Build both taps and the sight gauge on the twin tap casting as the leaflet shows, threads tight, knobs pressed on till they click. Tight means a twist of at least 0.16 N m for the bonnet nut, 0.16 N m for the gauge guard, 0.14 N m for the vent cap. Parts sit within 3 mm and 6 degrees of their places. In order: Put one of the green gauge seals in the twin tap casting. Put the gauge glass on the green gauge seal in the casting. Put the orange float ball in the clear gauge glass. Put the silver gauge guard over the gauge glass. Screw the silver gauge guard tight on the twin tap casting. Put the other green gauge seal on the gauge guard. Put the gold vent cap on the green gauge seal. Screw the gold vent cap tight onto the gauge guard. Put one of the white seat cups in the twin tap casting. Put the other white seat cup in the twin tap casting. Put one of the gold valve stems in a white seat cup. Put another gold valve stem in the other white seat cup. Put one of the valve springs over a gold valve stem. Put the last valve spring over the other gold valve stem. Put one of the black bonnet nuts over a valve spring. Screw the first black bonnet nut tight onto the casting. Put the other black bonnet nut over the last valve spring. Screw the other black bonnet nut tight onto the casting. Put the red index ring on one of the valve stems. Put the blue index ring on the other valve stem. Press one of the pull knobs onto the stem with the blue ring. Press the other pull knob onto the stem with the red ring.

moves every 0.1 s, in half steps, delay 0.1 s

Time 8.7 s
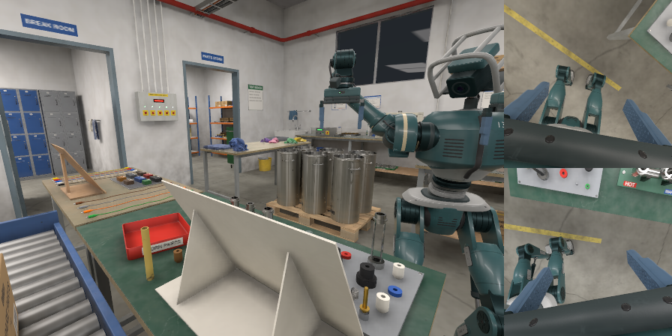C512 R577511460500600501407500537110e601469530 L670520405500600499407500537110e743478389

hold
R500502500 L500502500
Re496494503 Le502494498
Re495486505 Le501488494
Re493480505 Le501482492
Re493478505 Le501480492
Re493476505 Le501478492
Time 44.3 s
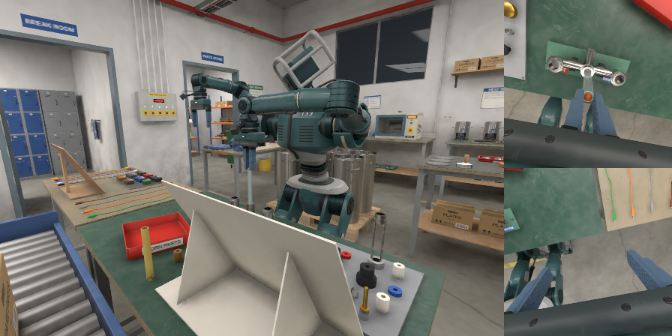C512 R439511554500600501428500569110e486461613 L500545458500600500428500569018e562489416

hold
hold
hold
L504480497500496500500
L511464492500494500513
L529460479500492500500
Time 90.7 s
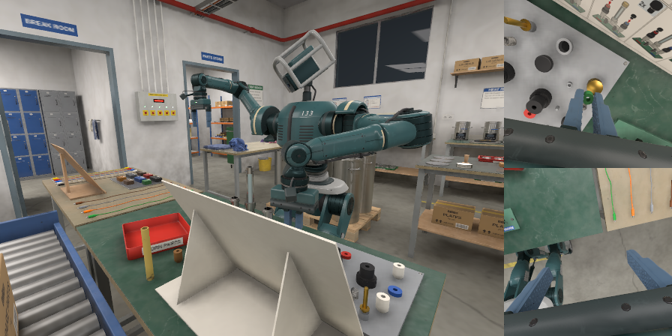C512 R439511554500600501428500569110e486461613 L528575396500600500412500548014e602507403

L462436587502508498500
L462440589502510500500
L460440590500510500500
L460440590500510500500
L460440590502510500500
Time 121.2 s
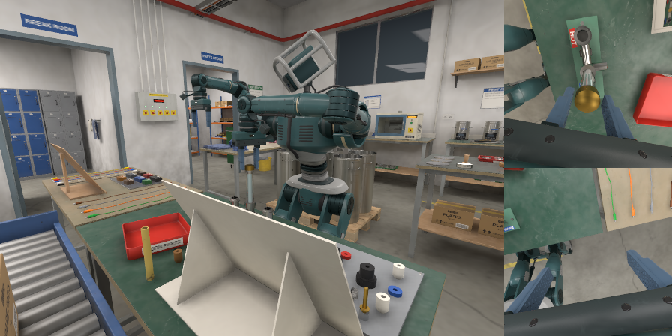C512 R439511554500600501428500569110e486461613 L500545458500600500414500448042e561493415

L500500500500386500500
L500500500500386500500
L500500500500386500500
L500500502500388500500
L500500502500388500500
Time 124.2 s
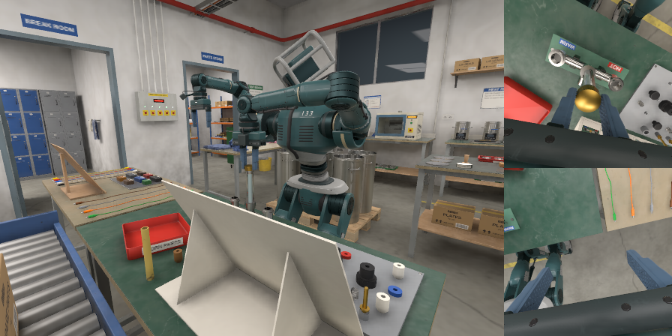C512 R439511555500600501428500569110e486461613 L500545458500600500579500439034e562484417

L500500498500610502500
L500500498500610502500
L500500498500610502500
L500500498500612502500e499512496
L500500498500610502500
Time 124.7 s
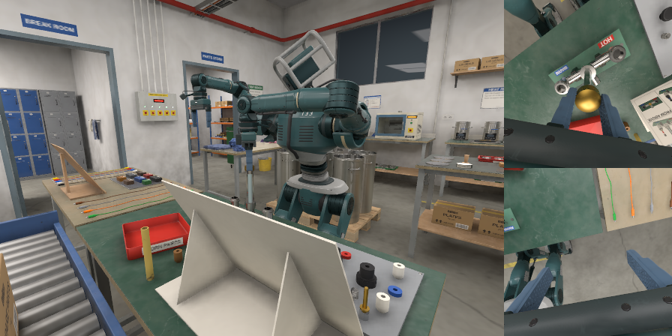C512 R439511554500600501428500569110e486461613 L500545458500600500492500400034e562490416

L500500498500610502500
L500500498500608500500
L500500498500612500500
L500500498500610500500
L500500498500610500500
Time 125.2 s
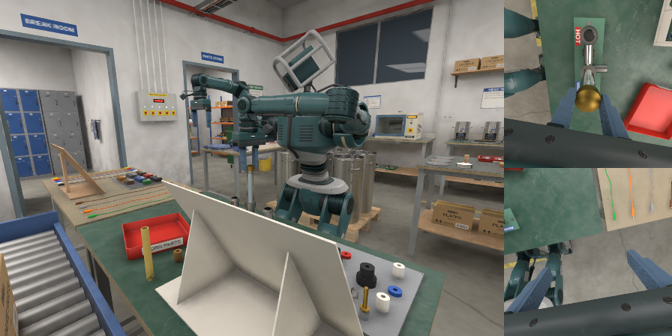C512 R439511554500600501428500569110e486461613 L500545458500600500408500461034e561494415

L500500498500610500500
L500500498500610502500e502508498
L500500498500610502500
L500500498500610502500
L500500498500608502500
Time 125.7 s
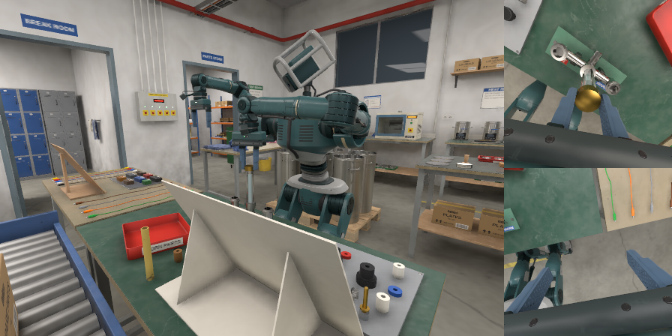C512 R439511555500600500428500569110e486461613 L500545458500600500412500547034e561497415

L500500498500576502500
hold
L500500498500508500500
L500500498500502500500
hold
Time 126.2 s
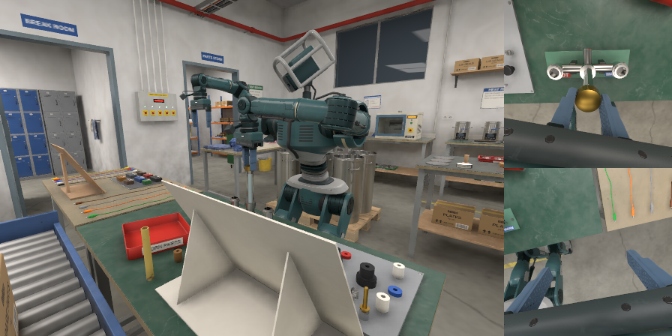C512 R439511555500600501428500569110e486461613 L500545458500600500448500585034e560499415

L500500498500502500510
L500500498500500500509
hold
hold
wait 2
L500476500
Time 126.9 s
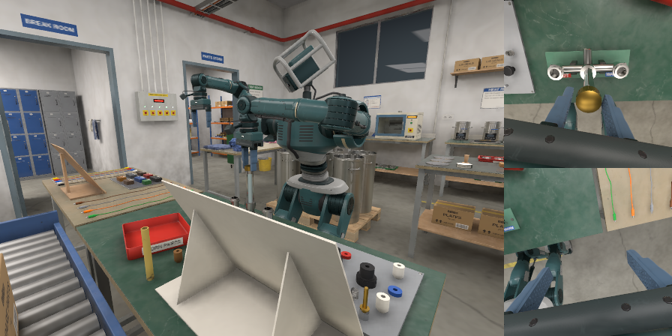C512 R439511554500600501428500569110e486461613 L500545458500600500448500585043e560499415

L502454500
L511446492500496500500
L525458480500492500495
L546480462500490500500
L566502445500490500500e577502463
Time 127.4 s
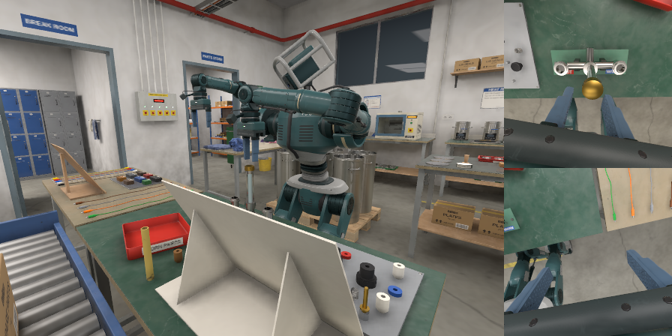C512 R439511555500600501428500569110e486461613 L502536456500600500446500584040e563494414

L578524434500490500500e596516458
L582536432500490500500e603524463
L584544430500490500500
L584544430500492498500
L582544432500492498500
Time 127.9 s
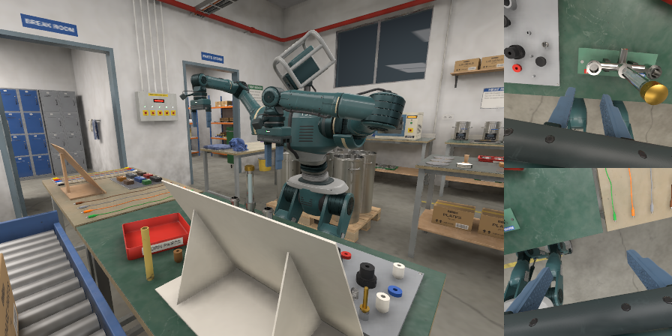C512 R439511554500600500428500569110e486461613 L522542440499600500438499579038e587499405

L584546432500490498500
L582544432498490500500
L584544430498490500500
L582544432500490500500e605514523
L582544432500490498500
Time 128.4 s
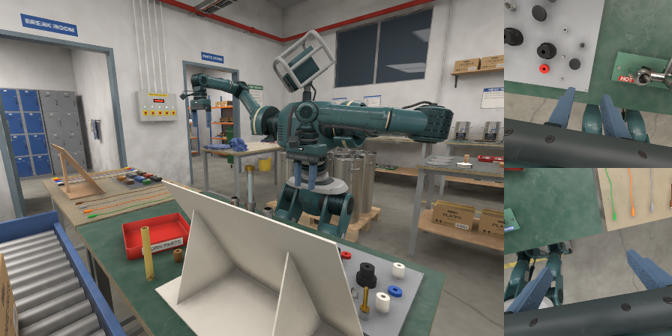C512 R439511554500600500428500569110e486461613 L543553422499600500432500573038e617507405

L584544430500490500500
L584544430500490500500
L584544430500490500500
L582544430498490498500
L582544432498490498500
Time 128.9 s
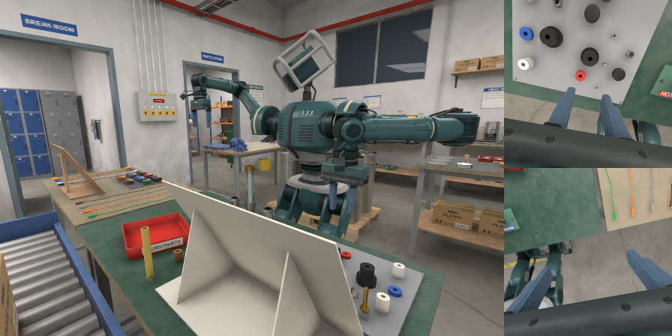C512 R439511554500600501428500569110e486461613 L565565404499600501426499567038e640509414

L580546432500490500500
L577550437500490500500
L570554442498492500500
L555554454498490500500
L539550467500490500500
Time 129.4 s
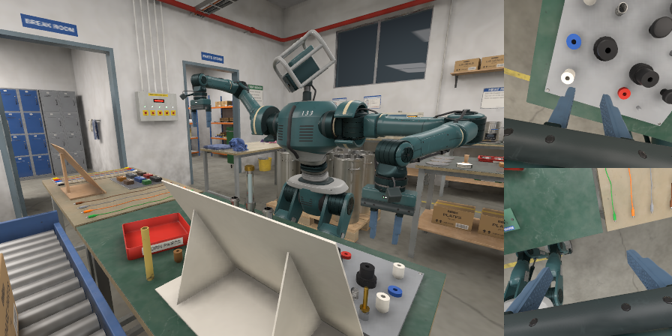C512 R439511554500600501428500569110e486461613 L586578387500600500420500560038e651510422

L523544480
L509534490498496500500
L502518498
hold
hold
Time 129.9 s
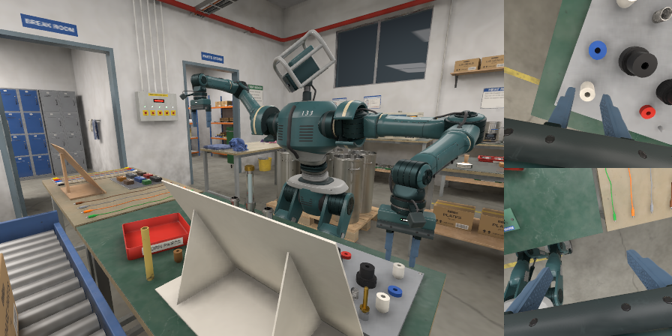C512 R439511554500600501428500569110e486461613 L592588382499600500417500556038e652510422

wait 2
L500512502
L502524502
L502526502502500498500
L500516500
hold
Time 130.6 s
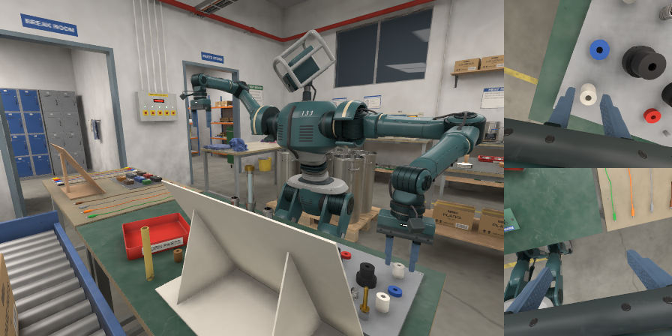C512 R439511554500600501428500569110e486461613 L592591383500600500417500556038e651511422

L500502500
L500500500500500500478
hold
hold
hold
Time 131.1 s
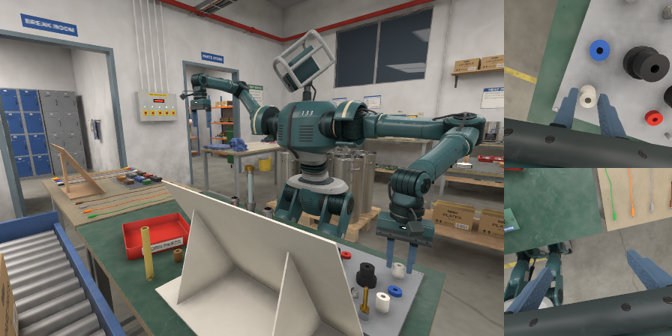C512 R439511554500600501428500569110e486461613 L592592383500600500417500556025e650511421

hold
hold
hold
L500500500500500500496
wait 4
L497478505
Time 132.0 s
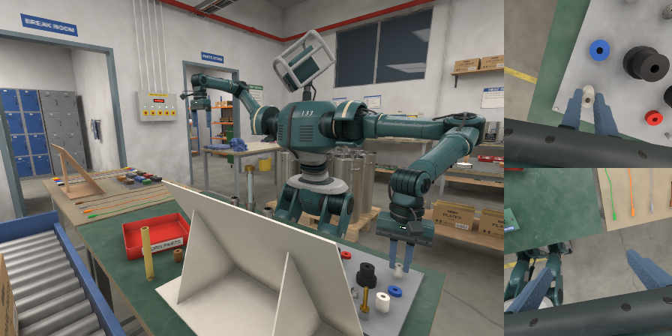C512 R439511554500600501428500569110e486461613 L592592383500600500417500556018e650511421

L488456514500502500500
L471444531
L454446552500504500500
L438454569
L430462578
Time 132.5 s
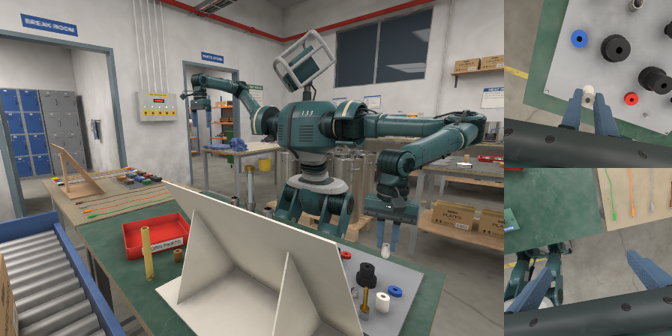C512 R439511554500600501428500569110e486461613 L585581391500600499418501557018e651510422

L424472583502504500500
L424476583e456502465
L423478586e443500461
L423478586500502500500e432502458
L423478588500504500500e424506458
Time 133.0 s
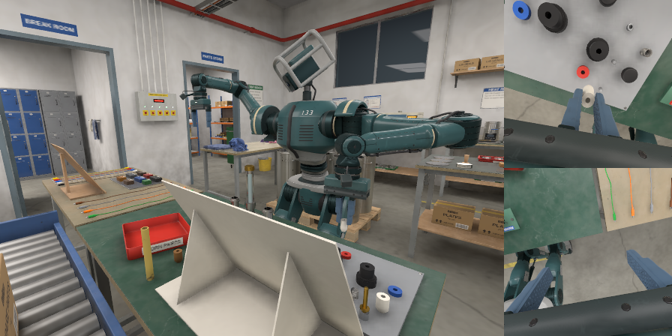C512 R439511554500600501428500569110e486461613 L563573415500600499419501559018e638511413

L424478583500504502500e415504461
L425478585502504502500e401498464
L423478586502504500500
L423478586
L423476586500502500500
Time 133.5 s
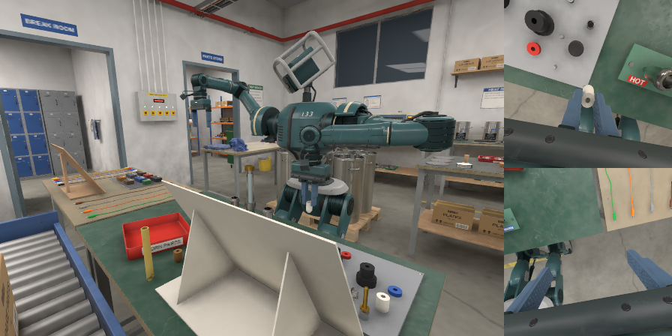C512 R439511554500600501428500569110e486462613 L545568434501600499421501562018e617511405

L425478585502504502500
L425478585
L423478584
L423478584500502500500
L420476582500504500500
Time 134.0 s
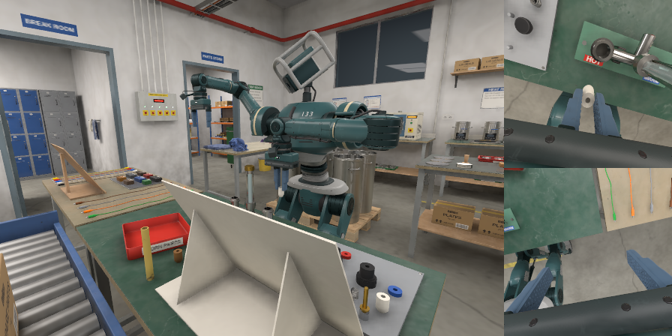C512 R439511554500600501428500569110e486462613 L523562458500600500423500563018e577509407

L420476580
L415474577500504502500
L412474569500504502500
L409476553
L411478537502504502500
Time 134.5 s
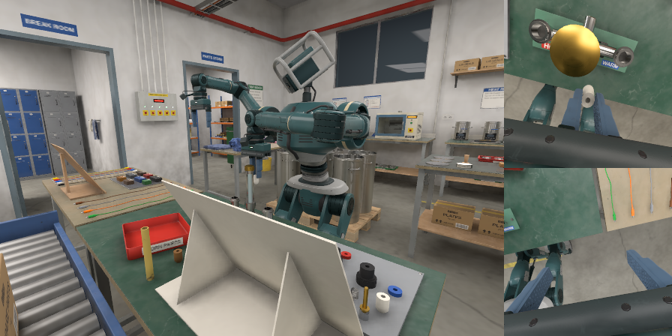C512 R439511554500600501428500569110e486462613 L503556476500600499425501566018e555506418

L423484511
L437494488500504502500
L455514473
L467534471500504500500
L480554477
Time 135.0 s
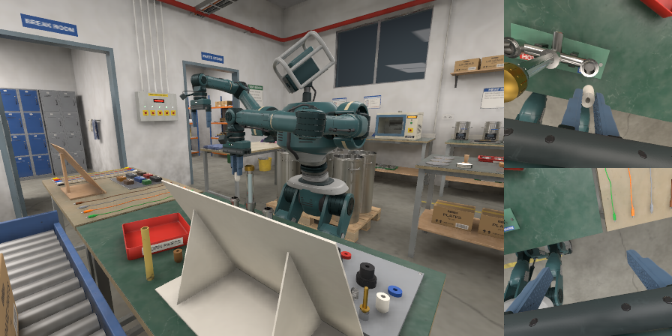C512 R439511554500600501428500569110e486462613 L487555476500600500426500568018e544505427

L488560486
L495552493498502502500
L500536498
L500520500
hold
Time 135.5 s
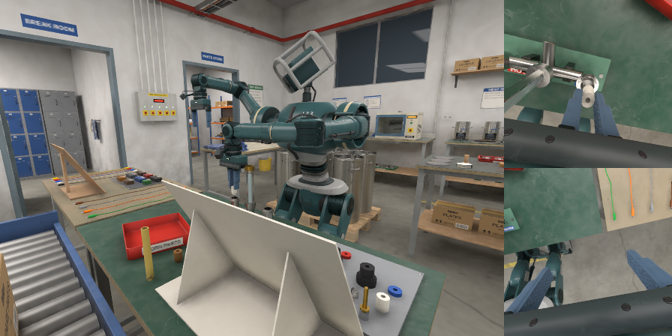C512 R439511554500600501428500569110e486462613 L484567473500600500428500569018e544511427

hold
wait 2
L502506500
L502514500
L500518500
L498516500
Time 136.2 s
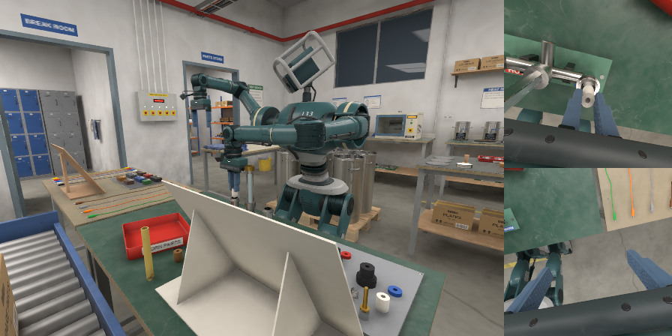C512 R439511554500600501428500569110e486462613 L485570473500600500428500569018e544513427

L500522500
L500528500
L500524500
L500516500
hold
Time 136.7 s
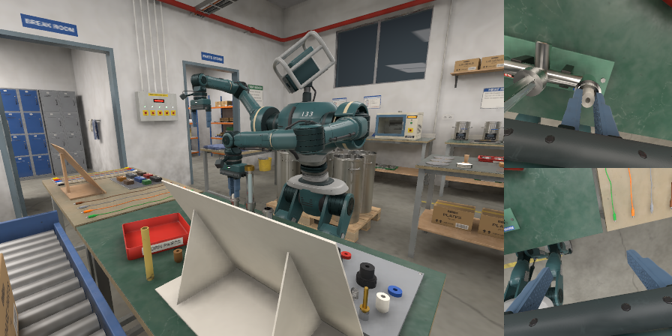C512 R439511554500600501428500569110e486462613 L484575473500600500428500569018e544516428

hold
hold
L500500500500500500514
hold
hold
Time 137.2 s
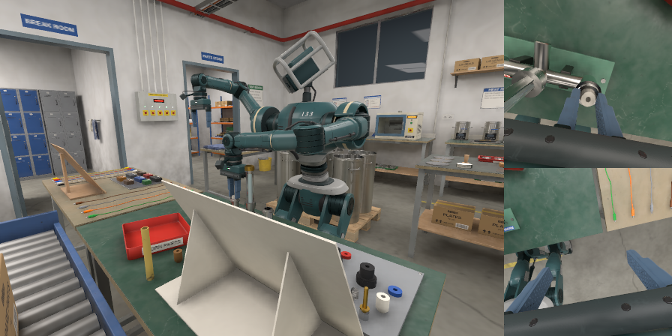C512 R439511554500600501428500569110e486462613 L484576473500600500428500569032e544516428

hold
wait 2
L500476500
L502450502500498500506
L508426509500496500500
L517420517500494498500
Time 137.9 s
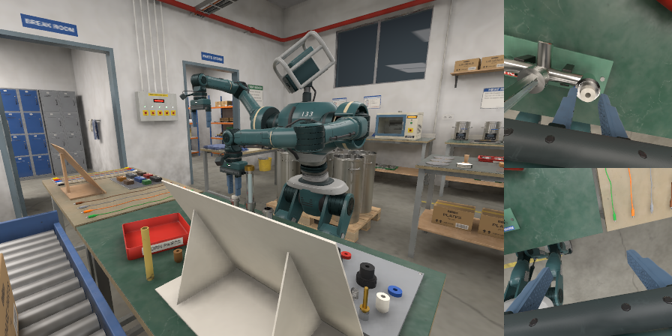C512 R439511554500600501428500569110e486462613 L484571473500600500427500569032e544514427

L529434528500494500500
L541458540500494500500
L557484541500494500500
L569500537500494498500
L584512517502494498500
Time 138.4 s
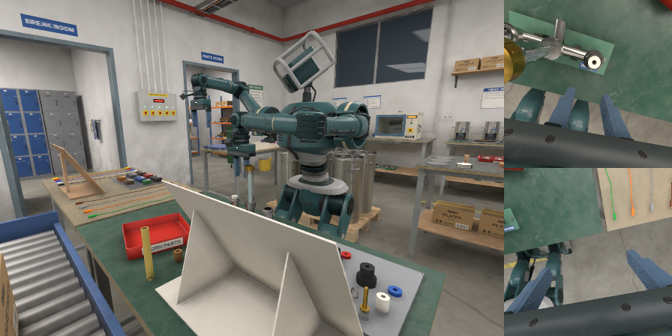C512 R439511554500600501428500569110e486462613 L493557481499600499424500565038e545506427

L594520491
L594526458500496500500
L587526435500494500500
L574526417500494498500
L563524404500494498500e614508443
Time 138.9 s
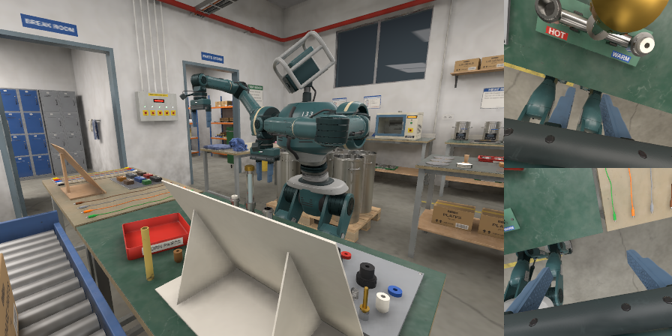C512 R439511554501600500428500569110e486462613 L518563474499600500420499561038e565510412

L554522398500494498500e620504452
L548520395500494500500
L545520393500494500500
L545520391500494498500
L543518394500494498500
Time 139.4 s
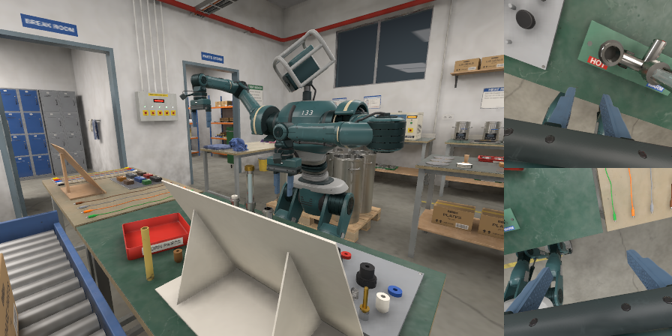C512 R439511554500600500428500569110e486461613 L530567450499600500418499557038e590512404

L543518392498494500500
L543518394498494500500
L543518394498494500500
L541518392500494500500
L541518394500494500500
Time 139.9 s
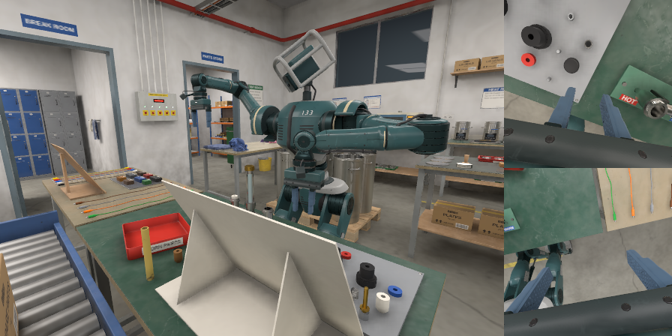C512 R439511554500600500428500569110e486461613 L543573419500600500414500552038e618513405

L543520392e547496513
L545520391498494500500e534492511
L543518392498494500500
L543516394498494500500
L543518394500494500500
